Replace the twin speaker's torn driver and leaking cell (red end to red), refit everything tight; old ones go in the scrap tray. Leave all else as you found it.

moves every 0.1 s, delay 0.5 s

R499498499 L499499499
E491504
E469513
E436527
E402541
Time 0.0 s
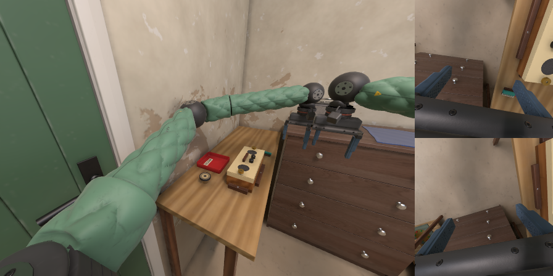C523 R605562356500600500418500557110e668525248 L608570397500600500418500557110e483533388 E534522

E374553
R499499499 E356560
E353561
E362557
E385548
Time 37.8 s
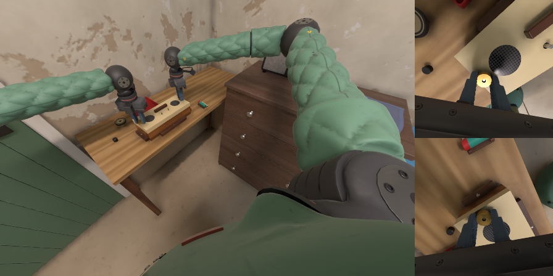C549 R462614422500600500559500419025e582533388 L420615372500600500600500506023e335550278 E472549

R500498499500444500500e494506502 L499498498500444500500e502504503
R500498499500443500500 L499498498500443500500
R500498499500445500500 L499498498500444500500e502503503
R500498499500444500500 L499498498500443500500
R501498499500444500500e494506502 L499498498500444500500
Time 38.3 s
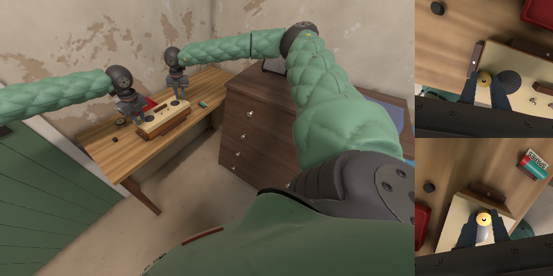C549 R462615422500600500600500505025e582535388 L420615371500600500549500587023e335550278 E472549

R501498499500444500500 L499498498500445500500
R501498499500445500500 L499498498500445500500e503504504
R501498499500445500500 L499498498500445500500
R501498499500443500500e493505502 L499498498500443500500
R501498499500444500500 L499498498500444500500
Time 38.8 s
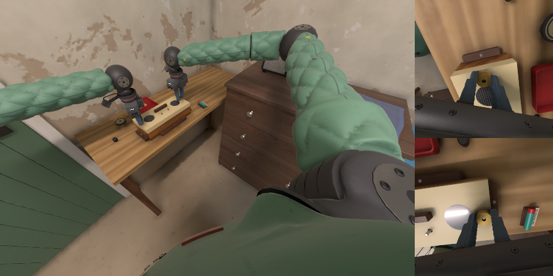C549 R462615422500600500547500588025e583537388 L420615371500600500451500587023e335551278 E472549

R500498500500445500500 L499498498500445500500e503503504
R500498500500444499500 L500498498500444500500
R501498500500443499500e493505502 L500498498500443500500
R500498500500444500500 L500498498500444500500
R500498499500444500500 L499498498500443500500e503503504
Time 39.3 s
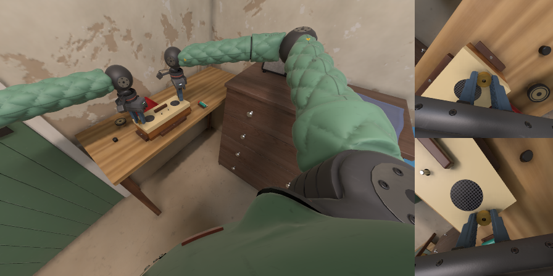C549 R462615422500600500451500587025e583538388 L420615372500600500400500506023e335552278 E472549

R500498499500444500500e493506502 L500498498500443500500
R500498499501444500500 L500498498500444500500
R500498499501443500500e493504502 L500498498500444500500
R500498499500447500500 L499498498500447500500
R500498499500461500500 L499498498500460500500
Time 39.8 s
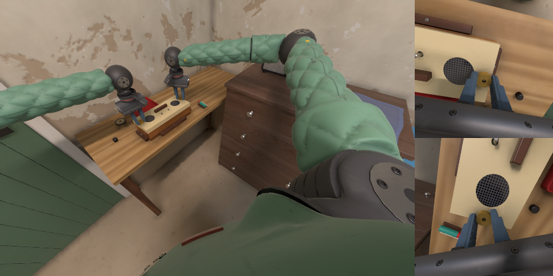C549 R462615422500600500400500505025e584540389 L420615372500600500442500419023e335552278 E472549

R500498499500474500510 L499498498500474500510
R500498499500488500508 L500498498500488500500
hold
hold
L499499499
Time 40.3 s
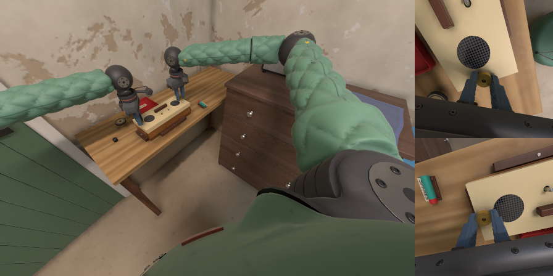C549 R462615422500600500440500420025e584541389 L420615371500600500535500406023e335553278 E472549

hold
hold
hold
hold
hold
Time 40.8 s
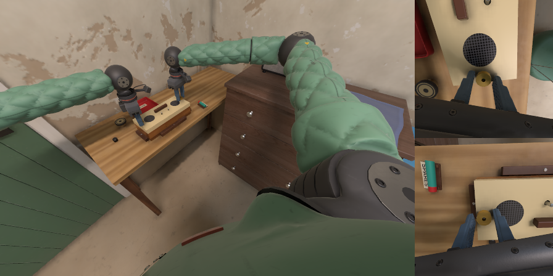C549 R462614422500600500453500412033e584542389 L420614371500600500549500413033e335554278 E472549

R500498499500522500500e492500502 L500498499500523500500e502499504
R500498499500545500500 L500498499500545500500
R499497499501556500500 L500498499500556500500
R499498498500556500500e492501502 L500499498500556500500e502501504
R499498498500556500500 L500499499500557500500
R500498499500557500500 L500498499500557500500
R500499498500557500500e492501502 L500498499500556500500e502502503
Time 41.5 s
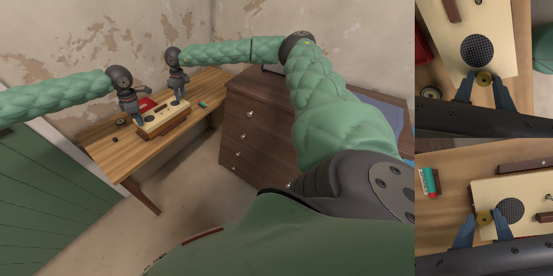C549 R462615422500600500436500423033e584541389 L420614371500600500530500405033e335553278 E472549

R500499499500556500500 L499499498500556500500
R499498499500556500500 L499499498500556500500e503501504
R500498498500556500500 L500499498500556500500
R500498498500555500500e492499502 L500498499500555500500e502501505
R500497499500556500500 L500498499500556500500
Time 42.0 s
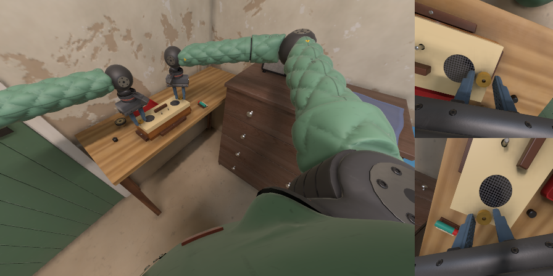C549 R462614422500600500401500514033e584540389 L420614372500600500435500424033e335552279 E472549

R499497499500556500500 L500498499500556500500
R500499499500556500500 L500499498500556500500e503504504
R500499499501555499500e490499502 L499498499500555500500
R500498499501555499500 L499498499500556500500
R499497498500556500500 L500499499500557500500e502502503
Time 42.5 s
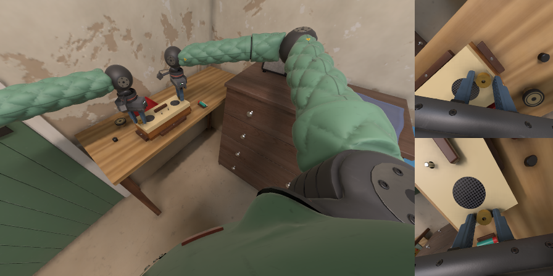C549 R462615422500600500459500591033e584539388 L420615371500600500401500514033e335552278 E472549

R500498498500556500500 L500499499500555500500
R500498498500556500500e491499502 L500498499500555500500e502501505
R499499498500556500500 L500499498500556500500
R499498499500556500500 L500498498500556500500e502502503
R500498499500556500500 L500499498500556500500
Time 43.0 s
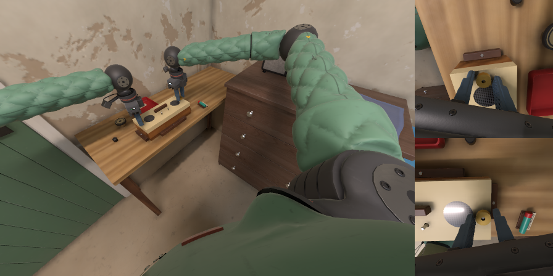C549 R462614422500600500555500583033e583537388 L420614371500600500460500592033e335551278 E472549

R500498499501555500500e491499502 L500499499500555500500e501502504
R500498499500557500500 L499499499500557500500
R500498498500555500500 L499498499500555500500e502502503
R500499498500555500500e490499502 L500499499500555500500
R499498499500547500500 L500498499500547500500
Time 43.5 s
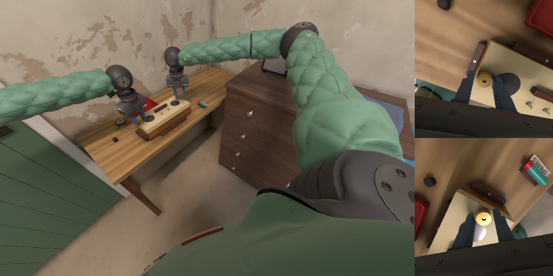C549 R462614422500600500600500498033e583535388 L420614371500600500556501583033e335550279 E472549

R500498499500535500467 L500498499500535500467
R500498499500520500500 L499499498500520499500
R500498499500508500500 L500499498500508499500
hold
hold
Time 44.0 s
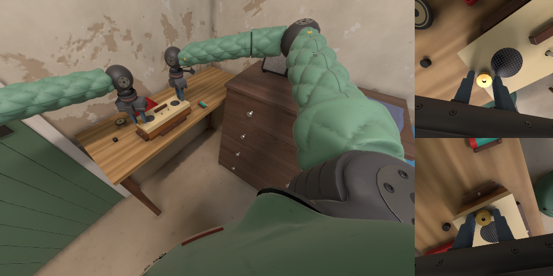C549 R462615422500600500552500415033e582533388 L420615372499600500600501498033e335550279 E472549

R500498499500485500500 L500499498500485500500e501502503
R500498499500464500500 L500499498500464500500
R500498499500449500500e493505502 L500499498500448500500e501503504
R500498499500444500500 L500499498500443500500
R500498499500443500500 L499499498500442500500
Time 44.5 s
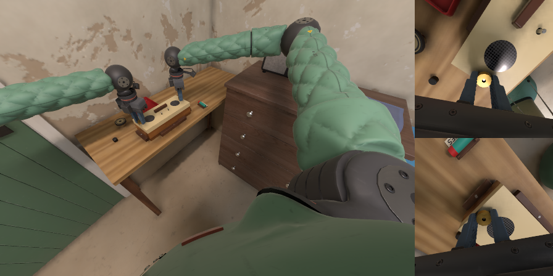C549 R462615422500600500529500404025e582533388 L420614372500600500596500472023e335550278 E472549

R500498499501444500500 L499499498500444500500e502504503
R500498499501445500500 L499499498500444500500
R500498499501444500500 L499499498500443500500
R500498498500444500500e493505502 L499499498500443500500e502504503
R500498498500443500500 L499499498500443500500
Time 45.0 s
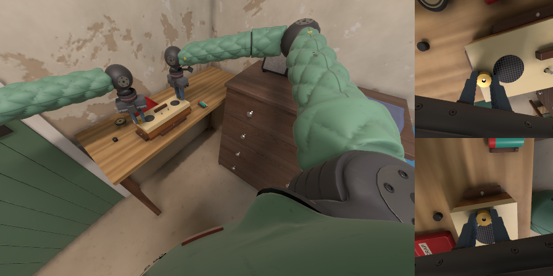C549 R462614422500600500586500449025e583533388 L420614372500600500590500544023e335550279 E472549

R500498499500443500500 L499499498500443501500
R500498499500445500500 L499499498500444501500e503503505
R501498499500444500500 L499499498500442500500
R501498499500445500500e494505502 L499499498500444500500
R500498499500444500500 L499499498500443500500
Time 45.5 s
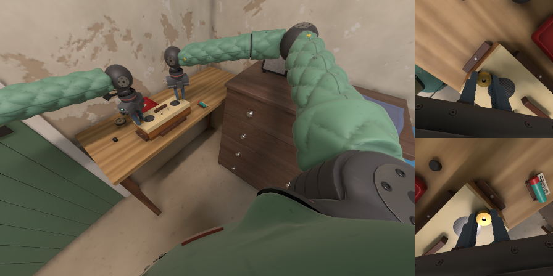C549 R462614422500600500589500545025e583536388 L420614371500600500510500599023e335550278 E472549

R500498499500443500500 L499499498500442500500e503504504
R501498499500443500500 L499499498500443500500
R501498499500444500500e493506502 L500499498500444500500
R501498500500445500500 L500499498500444500500e502503503
R500498500501443500500 L499499498500442500500
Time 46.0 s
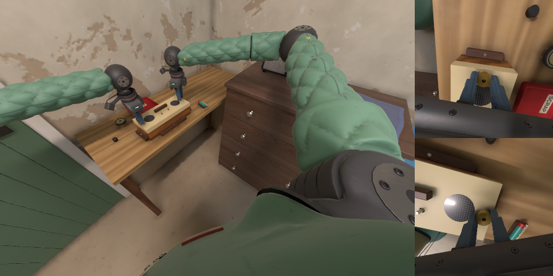C549 R462614422500600500510500600025e583538388 L420614372500600500422500562023e335551278 E472549

R500498500501444500500e493505502 L499499498500443500500
R500498500501444500500 L499499498500443500500
R500498500501444500500 L500499498500443500500
R500498500500443500500e493505502 L500499498500443500500e502504503
R500498500500444500500 L500499498500443500500
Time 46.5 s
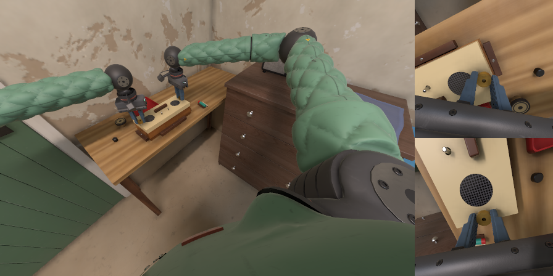C549 R462614422500600499421500561025e583539389 L420614372500600500406500466023e335551278 E472549

R500498500501443500500 L500499498500442500500
R500498499501447500500e494505502 L500499498500447500500e501506503
R500498499500461500500 L500499498500461500500
R500498499500474500510 L500499498500473500510
R500498499500487500509 L500499498500487500500
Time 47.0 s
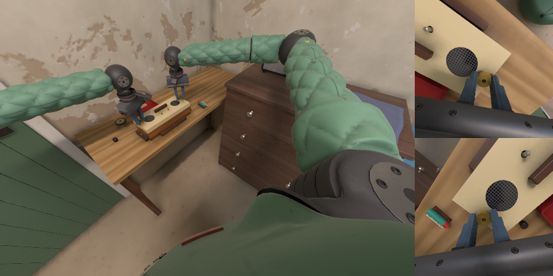C549 R462614422500600499406500465025e584540389 L420614372500600500478500402023e335552278 E472549

L500499498500496500500
hold
hold
hold
R500498499501523500500 L499498499500522500500e503501504
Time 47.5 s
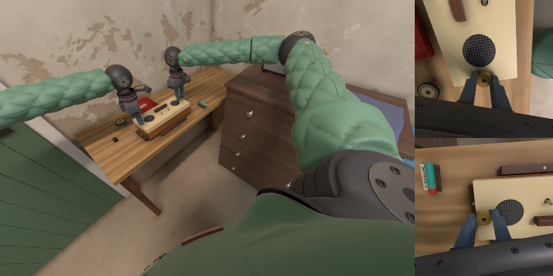C549 R462614422500600500452500412035e584541389 L420614372500600500548500412029e335553278 E472549

R500498499501545500500 L499498499500545500500
R499498499500555500500e492500502 L500498499500556500500e501501503
R499498498500556500500 L500499498500556500500
R499497498500556500500 L500499499500555500500e502500503
R500499498500556500500 L500499499500555500500
R500499499500556500500e492502502 L500498499500557500500
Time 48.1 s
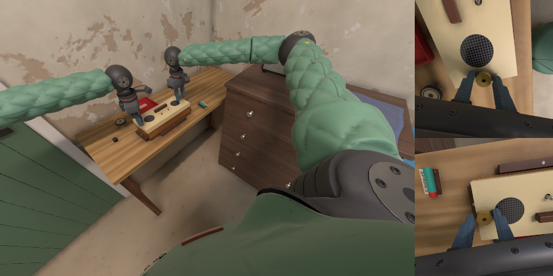C549 R462614422500600500436500423034e584541389 L420614371500600500530500405033e335553278 E472549

R500499499500556500500 L500498498500557500500
R499497499500556500500e491499502 L499498499500556500500e501501504
R500498498500556500500 L499499499500556500500
R500498498501555500500 L500498499500555500500
R500498499501557500500e492501502 L500499498500556500500e502502505
